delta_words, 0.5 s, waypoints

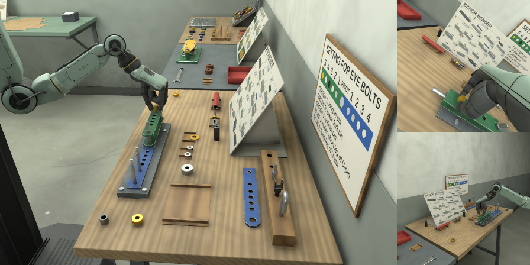R -164 522 1089, -3 100 2, 100 3 -8, 5, tips 20 38 148, 22 71 151, 8 53 82, -13 48 73. Base. Camera 626, -1 50 86, 100 1 0

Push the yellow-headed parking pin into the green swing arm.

R right 2 up 2 near 1 tipleft 1 close 5t501511497i502489497m500501495r500502496 B500500500
